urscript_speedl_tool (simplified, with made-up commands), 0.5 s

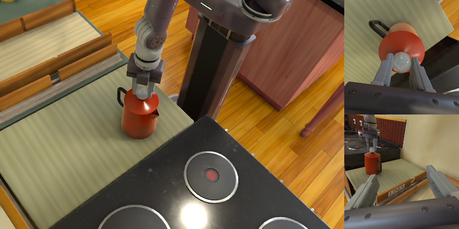R -163 648 1034, -3 7 -100, -94 -33 0, 94. L 24 738 592, -1 100 0, 99 1 -17, 35. Base. Camera 930, 12 81 57, 99 -15 0

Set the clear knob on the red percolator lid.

right: speedl(in_tool([0.000, 0.000, -0.001, 0.00, 0.00, 0.00]), a=5)
right: rq_move(0)
left: speedl(in_tool([0.001, 0.001, 0.008, 0.00, 0.00, 0.00]), a=5)
left: rq_move(188)
set_base([0.000, 0.000, 0.000])
